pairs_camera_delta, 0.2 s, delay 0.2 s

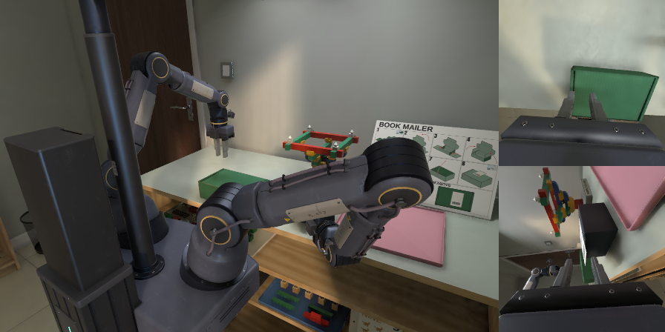R 192 143 944, -14 -26 95, 5 96 27, 35. L -114 -51 1265, 4 93 38, 81 19 -55, 28. Base. Camera 579, -4 -93 -37

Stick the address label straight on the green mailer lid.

R: position x=-4 y=-2 z=+36 rotation rx=+3.9 ry=-0.3 rz=+0.4 grip=-7 | L: position x=-1 y=+0 z=+0 | base forward=+0 left=+0 turn_left=+0.0
